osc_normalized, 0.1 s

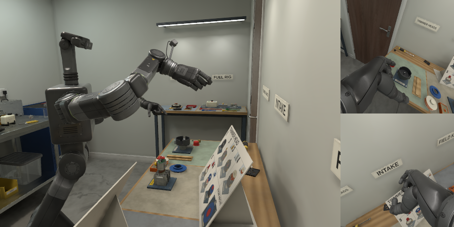R 538 -301 1340, 77 28 -57, 34 -94 0, 29, tips 16 16 107, 16 77 108, 6 44 74, -9 41 66, -22 39 59. L 460 303 1103, 14 -81 -57, -99 -17 0, 72, tips 15 12 123, 15 -106 124, 6 -44 74, -10 -40 66, -22 -39 60. Base. Camera 160 -1193 1420, 24 95 -20, 97 -26 -3

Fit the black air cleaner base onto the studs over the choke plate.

[0.000, 0.000, 0.000, 0.000, 0.000, 0.000, 0.39, 0.000, 0.000, 0.000, 0.000, 0.000, 0.000, 0.000, 0.000, 0.000, 0.000, 0.000, 0.000, 0.000, 0.000, 0.000, 0.000, 0.000, 0.000, 0.000, 0.000, 0.000, -0.49, 0.000, 0.000, 0.000, 0.000, 0.000, 0.000, 0.000, 0.000, 0.000, 0.000, 0.000, 0.000, 0.000, 0.000, 0.000, 0.006, 0.059, -0.089]
